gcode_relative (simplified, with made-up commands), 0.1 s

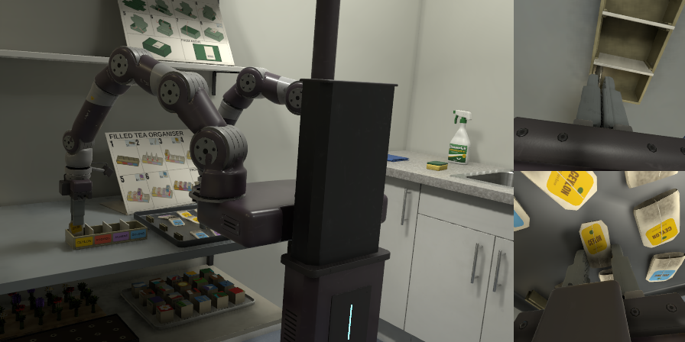R 412 1 19, -13 3 -99, -19 -98 -1, 31. L 470 389 66, 7 1 -100, -100 0 -7, 7. Base. Camera -887 774 475, 79 -58 -18, -58 -81 5

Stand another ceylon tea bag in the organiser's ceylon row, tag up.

T1 G91 G1 X0.5 Y0.5 Z3.7 A0.2 B0.1 C0.3 S27.3
T2 G91 G1 X0.0 Y-0.1 Z0.4 A0.0 B0.0 C0.0 S8.3
